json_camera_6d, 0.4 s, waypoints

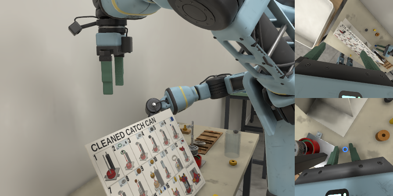R 47 238 1100, 10 94 -33, -99 6 -15, 32. L -80 -32 638, 1 98 21, 10 -21 97, 110. Base. Camera 515, -2 -98 -21
{"right": {"position": [0.047, 0.238, 1.100], "rotation": [0.127, -0.338, -0.933, -0.986, 0.055, -0.155], "gripper": 0.032}, "left": {"position": [-0.080, -0.032, 0.638], "rotation": [-0.994, -0.010, 0.105, 0.105, -0.215, 0.971], "gripper": 0.110}, "base": [0.000, 0.000, 0.000]}

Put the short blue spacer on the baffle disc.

{"right": {"position": [0.048, 0.265, 1.107], "rotation": [0.131, -0.343, -0.930, -0.986, 0.049, -0.156], "gripper": 0.032}, "left": {"position": [-0.080, -0.033, 0.638], "rotation": [-0.994, -0.010, 0.105, 0.105, -0.215, 0.971], "gripper": 0.110}, "base": [0.000, 0.000, 0.000]}
